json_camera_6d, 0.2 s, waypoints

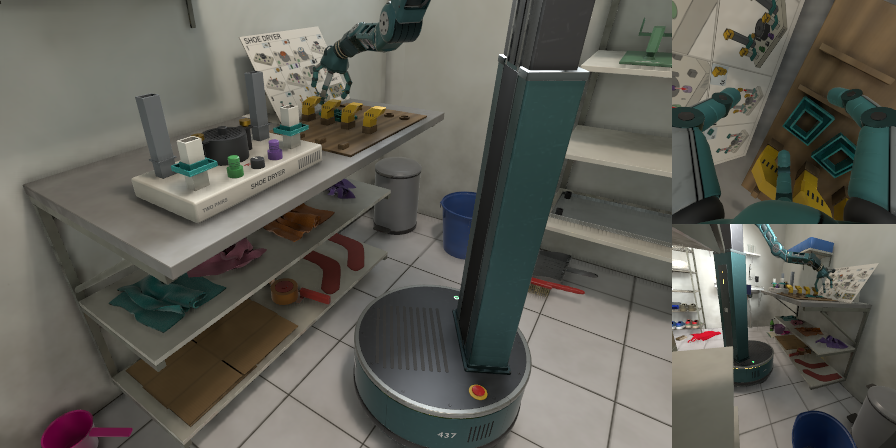R -32 -460 1431, -27 68 68, 69 63 -36, 111, tips 0 -64 153, 56 32 152, -55 32 152. Base. Camera 1199, -2 -86 -50
{"arm": {"position": [-0.032, -0.460, 1.431], "rotation": [0.669, -0.379, 0.640, 0.694, 0.626, -0.355], "gripper": 0.111, "thumb": [0.000, -0.064, 0.153], "index": [0.056, 0.032, 0.152], "middle": [-0.055, 0.032, 0.152]}, "base": [0.000, 0.000, 0.000]}

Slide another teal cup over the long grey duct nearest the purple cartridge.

{"arm": {"position": [-0.028, -0.440, 1.440], "rotation": [0.675, -0.383, 0.631, 0.695, 0.617, -0.369], "gripper": 0.112, "thumb": [0.000, -0.064, 0.153], "index": [0.056, 0.032, 0.152], "middle": [-0.055, 0.031, 0.152]}, "base": [0.000, 0.000, 0.000]}
